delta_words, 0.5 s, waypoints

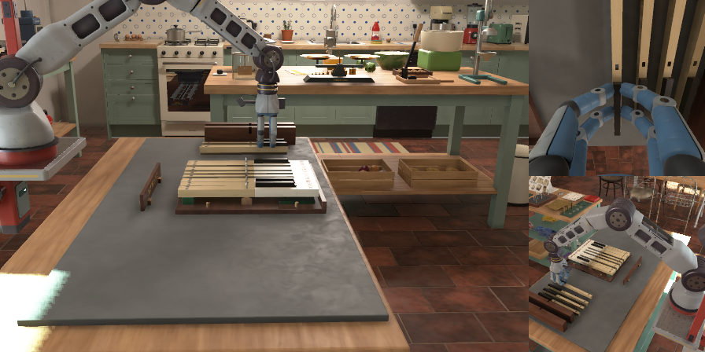R 10 405 1580, -1 100 0, -4 0 100, 5, tips 18 -10 146, 18 11 146, -18 10 146, -18 -10 146. Base. Camera 1286, 0 31 95, 100 -1 0

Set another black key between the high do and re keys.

R up 35 near 4 tipaway 0 close 5t500516492i500478489m500477488r500522489 B500500500
